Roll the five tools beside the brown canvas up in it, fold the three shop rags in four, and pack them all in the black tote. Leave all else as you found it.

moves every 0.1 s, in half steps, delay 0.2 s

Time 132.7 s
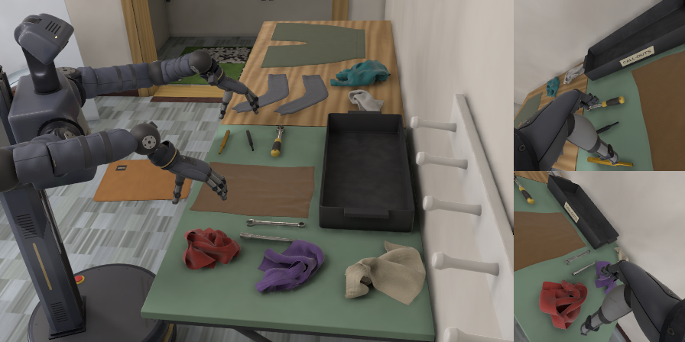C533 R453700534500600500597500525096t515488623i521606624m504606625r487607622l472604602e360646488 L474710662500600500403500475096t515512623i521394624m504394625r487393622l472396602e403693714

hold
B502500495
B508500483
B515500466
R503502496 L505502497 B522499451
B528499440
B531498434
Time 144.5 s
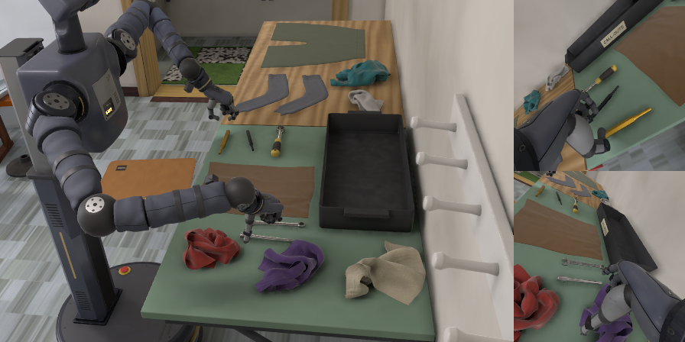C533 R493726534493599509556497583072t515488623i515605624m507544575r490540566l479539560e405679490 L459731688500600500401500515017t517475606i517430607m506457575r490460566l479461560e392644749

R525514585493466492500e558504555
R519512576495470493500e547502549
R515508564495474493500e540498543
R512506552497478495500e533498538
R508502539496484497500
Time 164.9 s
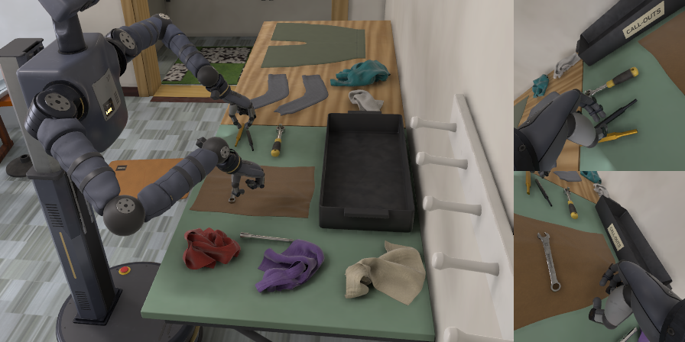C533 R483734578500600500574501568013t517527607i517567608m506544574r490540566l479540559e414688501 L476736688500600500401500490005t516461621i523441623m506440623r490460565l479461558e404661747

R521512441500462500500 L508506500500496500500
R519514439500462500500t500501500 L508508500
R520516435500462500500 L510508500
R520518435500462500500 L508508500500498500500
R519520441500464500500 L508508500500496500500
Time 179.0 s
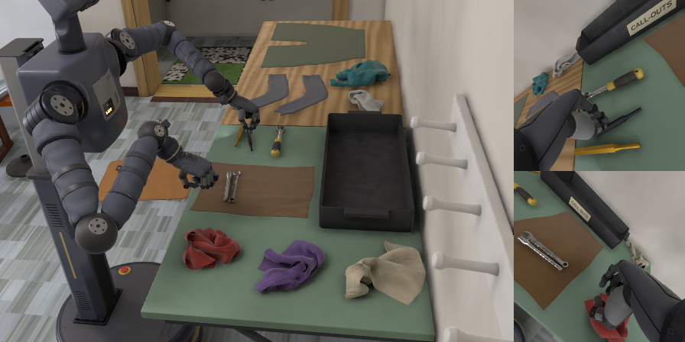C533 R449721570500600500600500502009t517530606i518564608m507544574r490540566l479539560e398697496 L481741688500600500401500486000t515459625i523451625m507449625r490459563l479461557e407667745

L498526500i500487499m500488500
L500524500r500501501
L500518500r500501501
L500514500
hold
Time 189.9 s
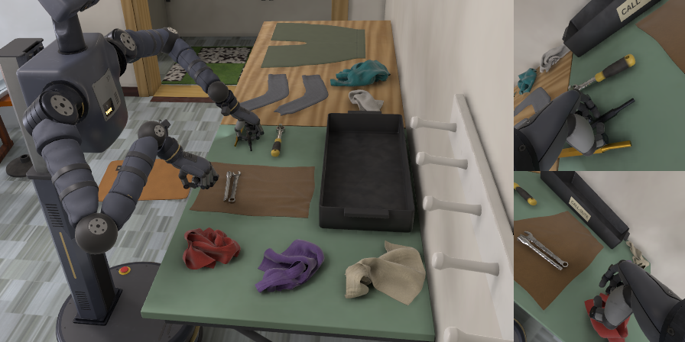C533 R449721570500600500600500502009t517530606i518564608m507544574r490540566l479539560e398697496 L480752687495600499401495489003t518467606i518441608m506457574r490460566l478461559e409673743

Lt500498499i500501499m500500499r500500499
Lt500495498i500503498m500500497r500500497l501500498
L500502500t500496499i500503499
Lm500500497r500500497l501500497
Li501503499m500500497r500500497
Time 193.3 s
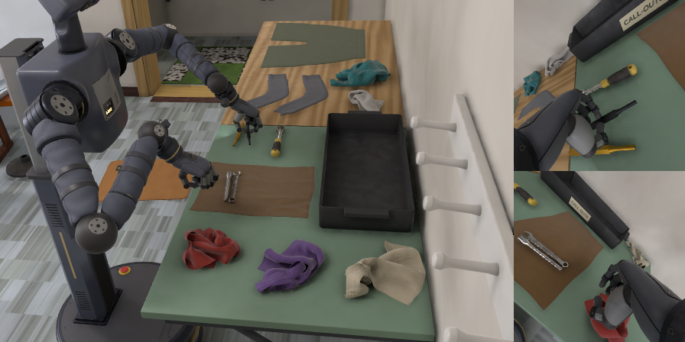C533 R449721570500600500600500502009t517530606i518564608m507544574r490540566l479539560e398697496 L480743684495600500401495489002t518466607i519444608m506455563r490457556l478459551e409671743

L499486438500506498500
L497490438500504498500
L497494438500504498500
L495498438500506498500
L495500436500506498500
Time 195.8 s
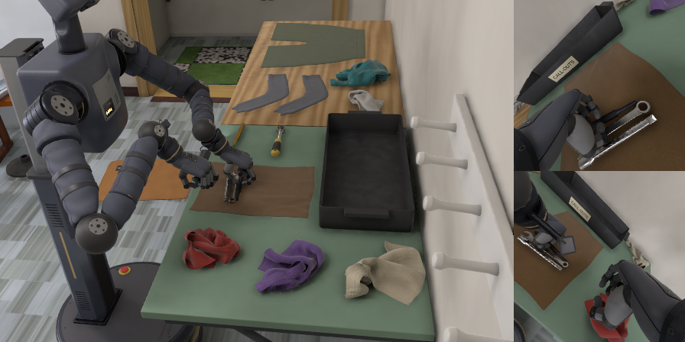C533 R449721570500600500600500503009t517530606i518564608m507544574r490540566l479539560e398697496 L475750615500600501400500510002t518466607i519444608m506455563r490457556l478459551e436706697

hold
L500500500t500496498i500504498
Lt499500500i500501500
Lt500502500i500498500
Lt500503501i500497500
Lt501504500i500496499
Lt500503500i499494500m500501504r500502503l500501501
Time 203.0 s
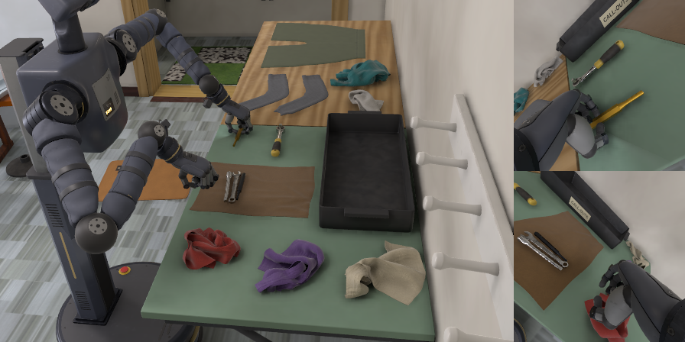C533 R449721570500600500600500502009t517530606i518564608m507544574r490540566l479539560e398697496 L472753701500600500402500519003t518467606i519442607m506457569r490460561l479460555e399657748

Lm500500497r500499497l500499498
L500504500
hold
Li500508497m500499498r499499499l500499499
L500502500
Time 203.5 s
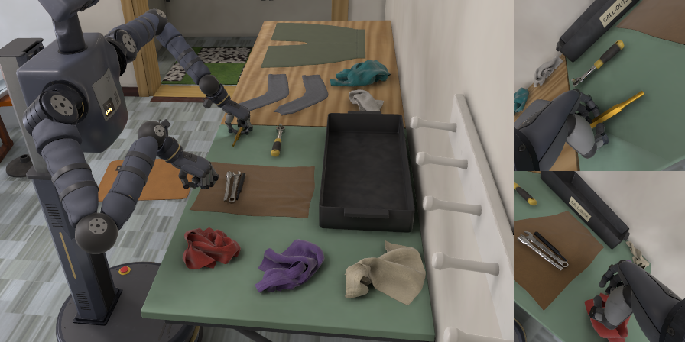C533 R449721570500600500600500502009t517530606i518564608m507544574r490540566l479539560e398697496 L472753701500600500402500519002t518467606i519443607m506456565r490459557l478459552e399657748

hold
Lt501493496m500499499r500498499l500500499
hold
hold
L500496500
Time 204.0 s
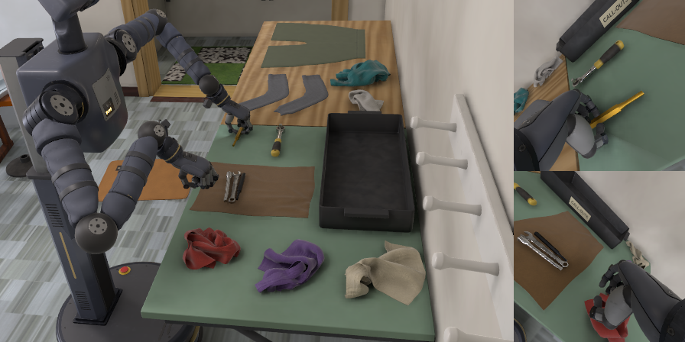C533 R449721570500600500600500502009t517530606i518564608m507544574r490540566l479539560e398697496 L472753700500600500402500519003t518466606i519443607m506455563r490457556l478458551e399657748

L500490502
L500484502
L500478500500502500500
L500476498
L500476498
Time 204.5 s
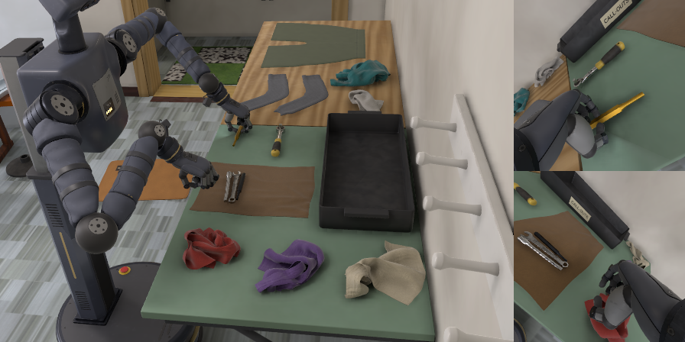C533 R449721570500600500600500502009t517530606i518564608m507544574r490540566l479539560e398697496 L471750701500600500402500520003t518466606i518442608m506455562r490457556l478458551e398655749

L500478500
L500482500
L500486500
L500488500
hold
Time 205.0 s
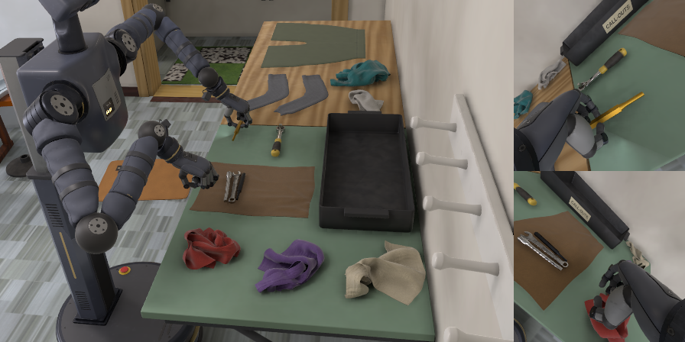C533 R449721570500600500600500502009t517530606i518564608m507544574r490540566l479539560e398697496 L471746701500600500402500520003t518466606i518442608m506455562r490457556l478458551e397652749

hold
hold
L499492484
L500484463
L499478447500498500500
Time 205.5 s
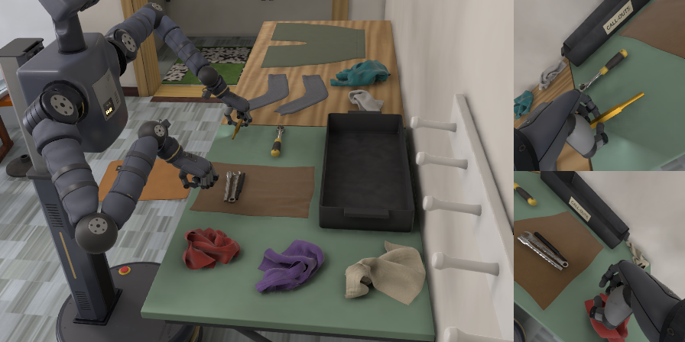C533 R449721570500600500600500502009t517530606i518564608m507544574r490540566l479539560e398697496 L472744701500600500402500520003t518466606i518442608m506455562r490457556l478458551e397651749

L499476436
L498478432
L498484432500498502500
L498490430
L499496428500498500500
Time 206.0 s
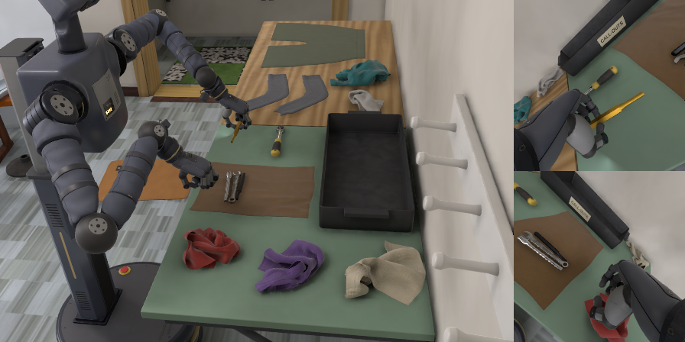C533 R449721570500600500600500502009t517530606i518564608m507544574r490540566l479539560e398697496 L471739685500600500402500519003t518466606i518442608m506455562r490457556l478458551e400657748

L499500426
L500500424500498500500
L498498422500496500500
L498500422e549564453
L498502422500498500500e548562449
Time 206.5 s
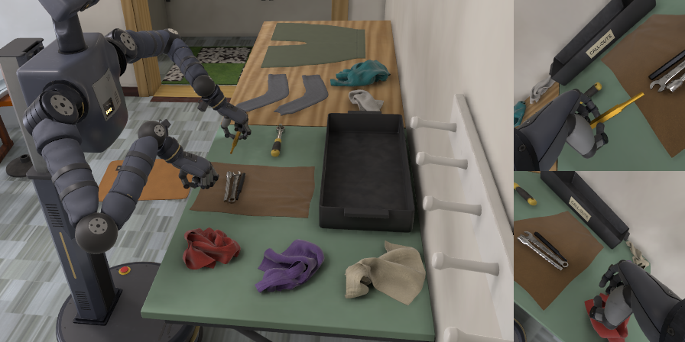C533 R449721570500600500600500502009t517530606i518564608m507544574r490540566l479539560e398697496 L471738665499600500401499517003t518466606i518442608m506455562r490457556l478458551e410674742

L500500422500498500500e547560442
L500500424500498500500e544558438
L499500426500498498500e542552435
L497502428500498500500e538546435
L498502430500498500500e536540434
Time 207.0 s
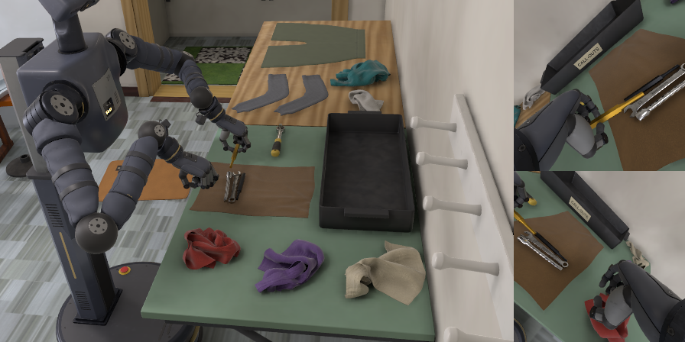C533 R449721570500600500600500502009t517530606i518564608m507544574r490540566l479539560e398697496 L471739644499600500401499514003t518466606i518442608m506455562r490457556l478458551e422691728

L500502434500498500500e532534435
L499504438500498500500e527530438
L498506442500496500500e521528441
L497512448t500492495e515524446
L498528459500498500500e504522460
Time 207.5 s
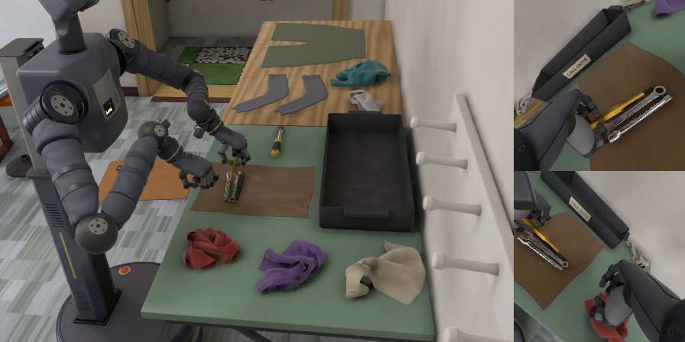C533 R449721570500600500600500502009t517530606i518564608m507544574r490540566l479539560e398697496 L471740625499600500401499512003t518466606i518442608m506455562r490457556l478458551e433703707

L499542473500496500500e496522472
L499538487e493516486
L499526496e492508498
Le496502501
L498502500
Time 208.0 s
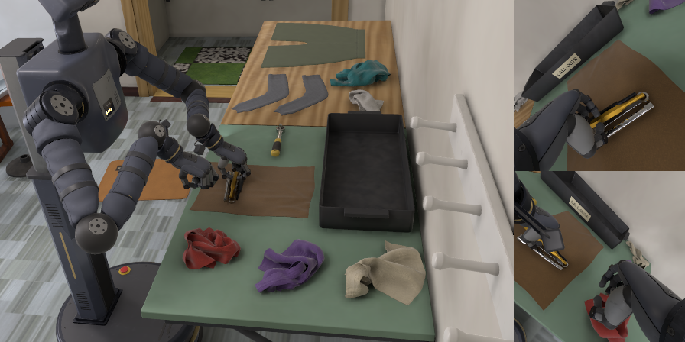C533 R449721570500600500600500502009t517530606i518564608m507544574r490540566l479539560e398696496 L470749618499600501400499510003t518466606i518442608m506455562r490457556l478458551e432708700

hold
hold
Lt500495497i501506497
Lt500498499i500502499
Lt500501500i500499500
Lt500503500i500498500
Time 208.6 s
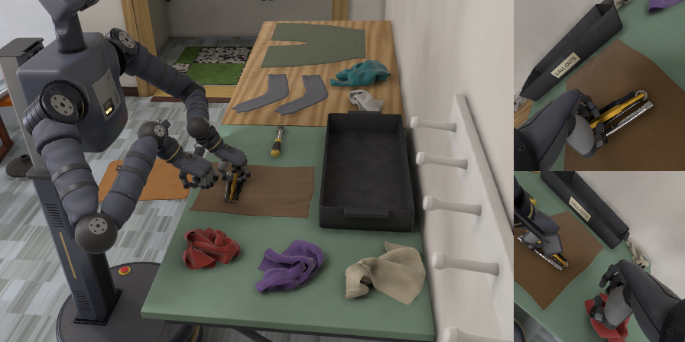C533 R449721570500600500600500502009t517530606i518564608m507544574r490540566l479539560e398696496 L470749618499600500400499510003t518466606i518442608m506455562r490457556l478458551e432708700

Lt500504500i500497500
Lt500504500i500496500
Lt500502500i499496500m500501503r500502502l501501502
Lm500501504r500502504l501501503
Lm500501506r500501504l500501503
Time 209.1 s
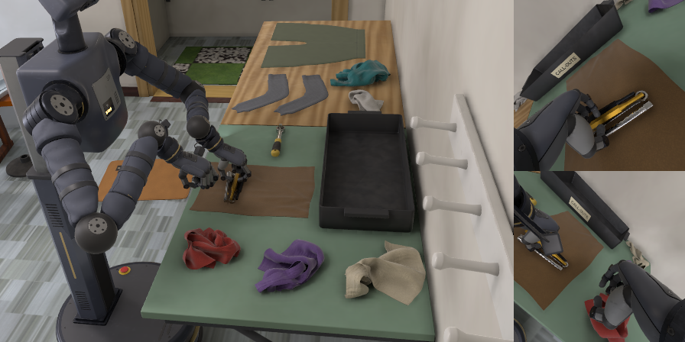C533 R449721570500600500600500502009t517530606i518564608m507544574r490540566l479539560e398696496 L470749618499600500400499510009t517470606i518438608m506455562r490457556l478458551e432708700

Lm500500506r500501502l501502503
Lm500500506r500500502l501501504
Lr500500502l501501504
Lr500500502
Lr500500502l500500501
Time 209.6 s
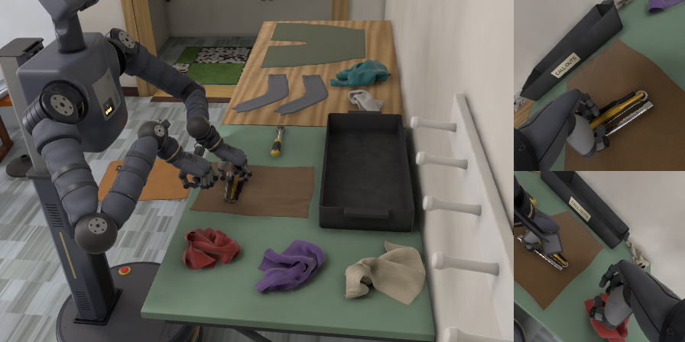C533 R449721570500600500600500502009t517530606i518564608m507544574r490540566l479539560e398696496 L470749618499600500400499510010t517471606i518436608m506456571r490459560l479461555e432708700

Lr500500502
L500496502
L502476502498500498500r500501501
L505452507r500501501l500500501
L510442519m500500501r500501501
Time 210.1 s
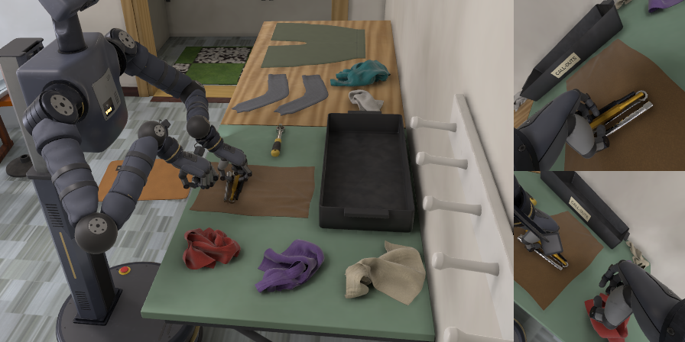C533 R449721570500600500600500502009t517530606i518564608m507544574r490540566l479539560e398696496 L470749618499600500400499510010t517471606i518436608m506456572r490459564l479461558e432708700

L517446534500502500500r500500501
L526458552m500500501r500500501
L531470564500502500500m500500501r500500501e495458560
L531482564500502500500l501500501
L528490553
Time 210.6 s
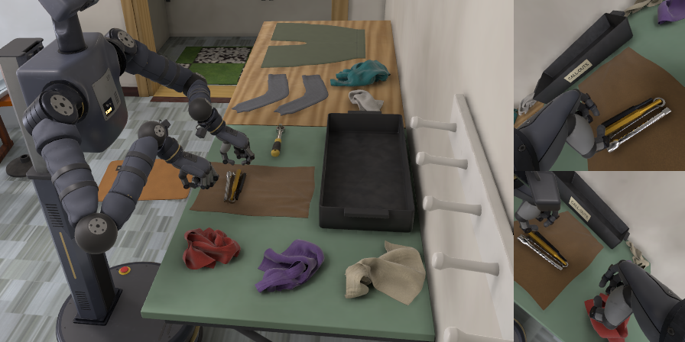C533 R449721570500600500600500502009t517530606i518564608m507544574r490540566l479539560e398696496 L474736625500600500401500510010t518471606i517436608m506456573r490460565l478461559e434702707

L516498530
L506500511
hold
hold
hold
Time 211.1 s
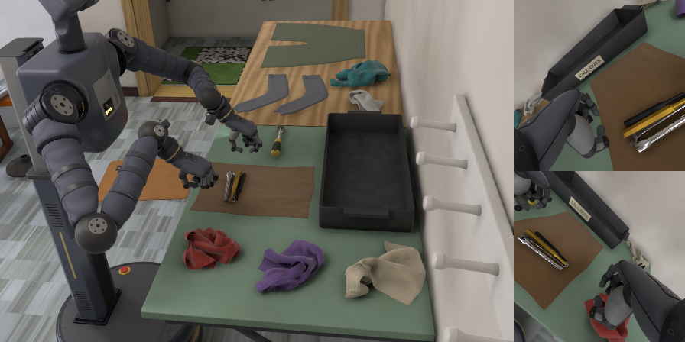C533 R449721570500600500600500502009t517530606i518564608m507544574r490540566l479539560e398696496 L480734636500600500401500511010t517471606i517436608m506456574r490460566l479461560e431695717

Lt500502504i499496506m500500504r500500501
Lt500513514i498483515m499499520r500502512l500501504
Lt500527518i500470516m497478542r498488541l500500525
Lt499534512i504469509m498445544r497454553l497477545
Lt499527503i505478501m499447528r497436538l491442538
Lt498514498i504490498m500465507r499448513l493437514
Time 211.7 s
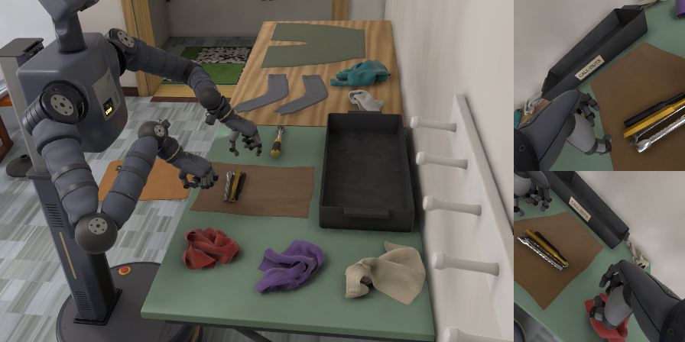C533 R449721570500600500600500502009t517530606i518564608m507544574r490540566l479539560e398696496 L480734636500600500401500511049t518491624i516410625m504446609r489457597l479463578e431695717

Lm500483500r501476500l496460496
Lt499502499r501491498
Ll500496498
L503500505t500490501i500511501m500508499r500505499l501504502
L513500517500502500500t500483501i500516501m500512499r500512500l501509504
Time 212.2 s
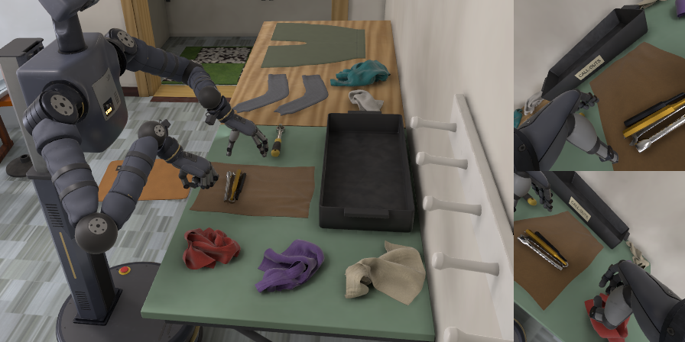C533 R449721570500600500600500502009t517530606i518564608m507544574r490540566l479539560e398696496 L480734636500600500401500511096t515512623i521394624m504394626r488394622l472397603e431695717

L524500532t500484501i500514501m500511500r500512500
L532500543t499487500i500512500m500513500r500512500l500506503
L536498551i500511500m500513500r500512500l500509503
L536498551500502500500t500493500i500504500m500512500r500512500l500511502
L536498551t500495500i500504500m500505500r500505500
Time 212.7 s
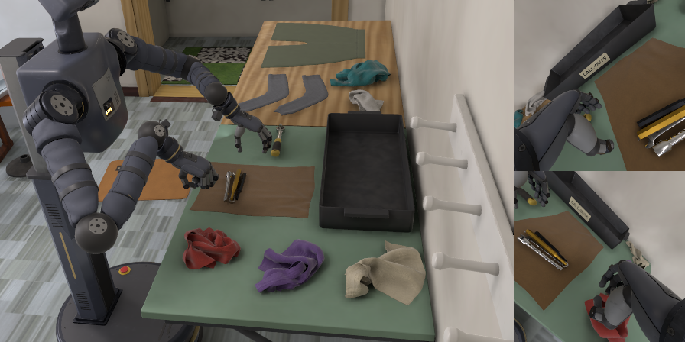C533 R449721570500600500600500503009t517530606i518564608m507544574r490540566l479539560e398696496 L485734644500600500401500512064t515492624i521415626m504411625r488410622l472406607e429692721

L534500550500502500500t500499500i500501500m500499500r500504500l500505500
L534500550t500494500i500505500m501500500
L532500550500502500500t501500500i500501500m500501500
L532500550t501493500i500504500m500504500
L532500550t500501500i500499500m500502500e492474519
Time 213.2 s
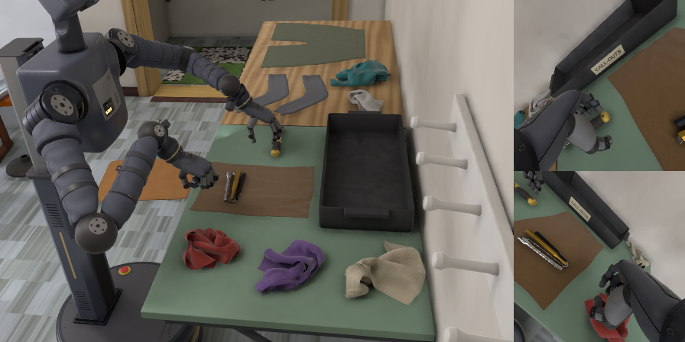C533 R449721570500600500600500502009t517530606i518564608m507544574r490540566l479539560e398696496 L496734659500600500401500514050t515484624i521421626m504418625r488420622l472418609e425685729

L530500549500502500500m500501500
L529500549
L527506547
L524516542
L519522537
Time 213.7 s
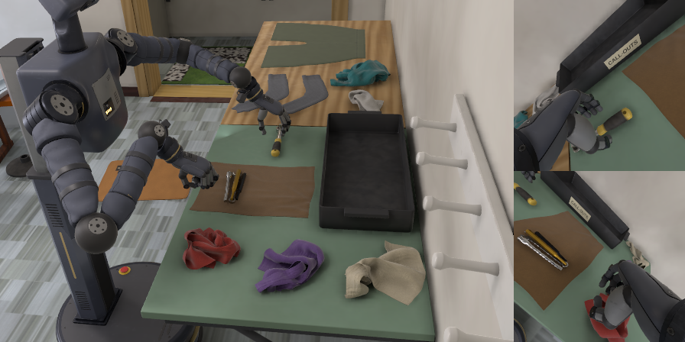C533 R449721570500600500600500502009t517530606i518564608m507544574r490540566l479539560e398696496 L504734672500600500401500515050t515485624i521421626m504421625r488420622l472418609e423680733

L514520530
L510514521
L504508509
hold
hold
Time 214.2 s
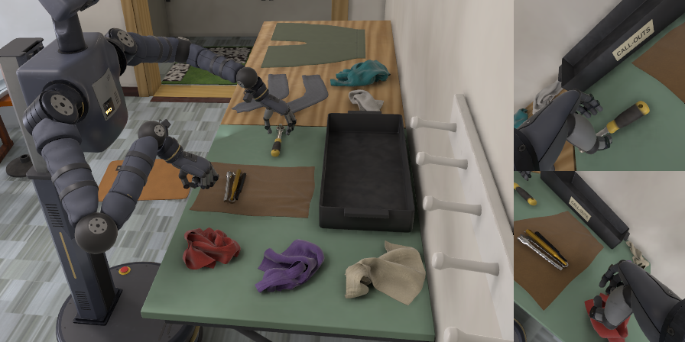C533 R449721570500600500600500502009t517530606i518564608m507544574r490540566l479539560e398696496 L507738679500600500401500515050t515485624i521421626m504421625r488420622l472418609e421680734

hold
hold
L498506498i500501500m500501500r499501500l500501500
L498514498t500498500i500503500m500503500r499503500l500503500
L496522497t500495500m500501500
L496526497t500497500i500503500m500503500r500503500l500503500
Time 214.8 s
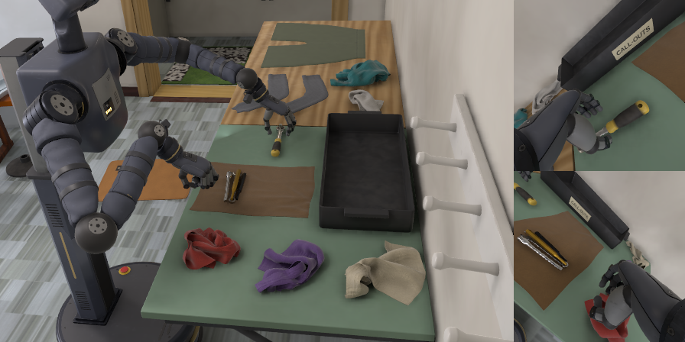C533 R449721570500600500600500502009t517530606i518564608m507544574r490540566l479539560e398696496 L507740679500600500401500515049t515485624i521421626m504421625r487421622l472419609e421680734

L496528497t500497500i500502500m500501500
L496524497t500492499i500505499m500503500r500502500l500502500
L497518495t500499500i500502500m500501500
L496514497t500493499i500504500m500503500
L498508500t500503500i500499500m500501500
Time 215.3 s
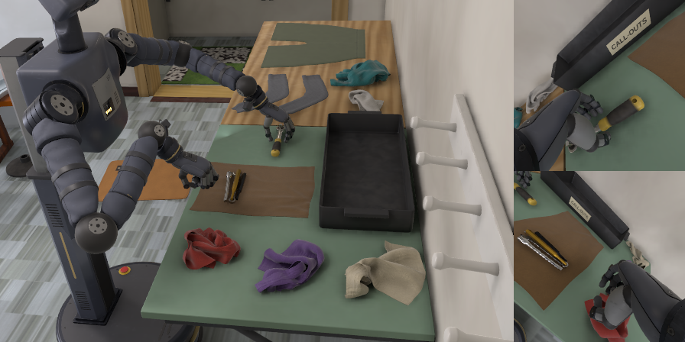C533 R449721570500600500600500502009t517530606i518564608m507544574r490540566l479539560e398696496 L506746678500600500401500515037t515478624i521427625m504425625r487425622l472423609e421683733

hold
L500500500
hold
Lt500497500i500504500m500504500r500504500l500504500
Lm500505500r500505500l500505500
Lt500496500i500504500r500505500l500505500
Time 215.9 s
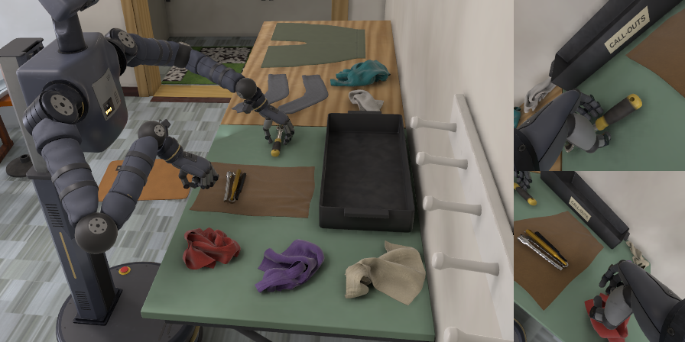C533 R449721570500600500600500502009t517530606i518564608m507544574r490540566l479539560e398696496 L506748678500600500401500515039t515480624i521426625m504426625r487425622l472423609e421684732

Li500504500m500505500r500505500l500505500
Lt500497500i500504500m500505500r500505500l500505500
Li500504500m500505500r500505500l500505500
Lt500497500i500504500m500505500r500505500l500505500
Lt500497500i500504500m500505500r500505500l500505500
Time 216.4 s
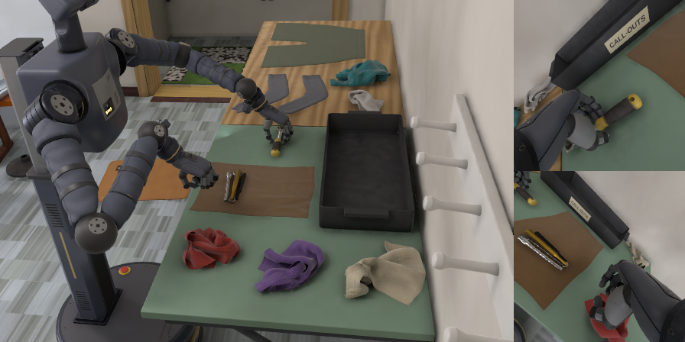C533 R449721570500600500600500502009t517530606i518564608m507544574r490540566l479539560e398696496 L506748678500600500401500515027t515475624i521433625m504434625r487433622l472431609e421684732

Lt499497500i500504500m499500500r500505500l500505500
Lt499501500i500504500m500499500r500505500l501505500
Li500501500m500501500
Lt501489497i500505498m500505498
Lt503476492i500510496m500507497
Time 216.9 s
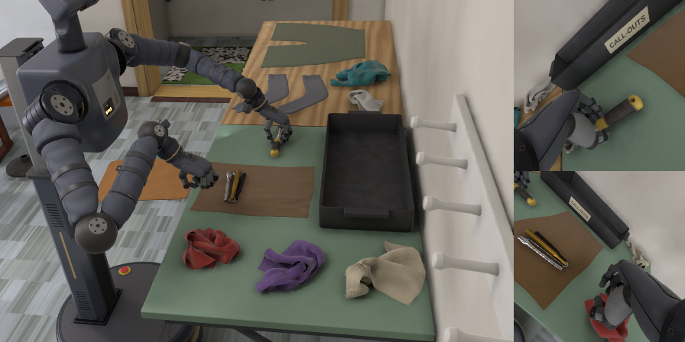C533 R449721570500600500600500502009t517530606i518564608m507544574r490540566l479539560e398696496 L506747678500600500401500515022t515474624i521438626m504437625r487441622l472440609e421684732

Lt503469489i499515495m500508497r501505498
Lt503471490i499515495r501506498
Lt502472490i499516494m501509497l500501500
hold
Lm501509496
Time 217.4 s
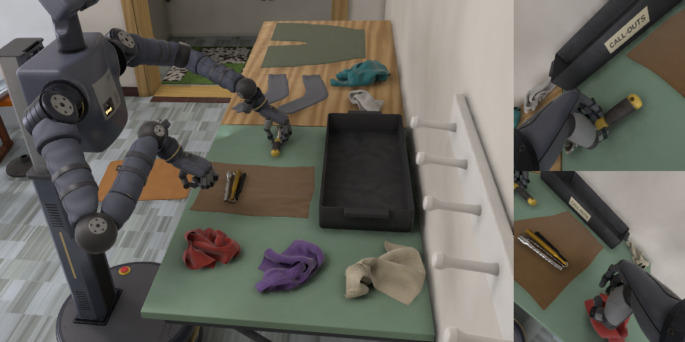C533 R449721570500600500600500502009t517530606i518564608m507544574r490540566l479539560e398696496 L506748678500600500401500515017t516470624i521439625m503439625r487442622l473441609e421684732

hold
hold
hold
hold
hold
